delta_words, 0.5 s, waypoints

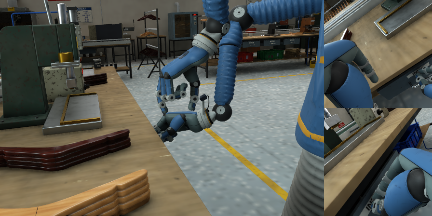R -58 471 1133, -75 47 -47, -53 0 85, 0, tips 26 64 197, 31 85 199, 11 71 110, -18 66 97. L 46 291 1013, 0 100 0, 98 0 20, 48, tips 27 -24 198, 26 -126 200, 10 -70 119, -18 -64 106. Camera 563, -1 28 96, 100 5 0

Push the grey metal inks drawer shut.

R near 2 tipaway 0t500503499i500501500m500500500r500500500 L right 0 tipaway 0 open 1t500500500i500500500m500500500r500500499
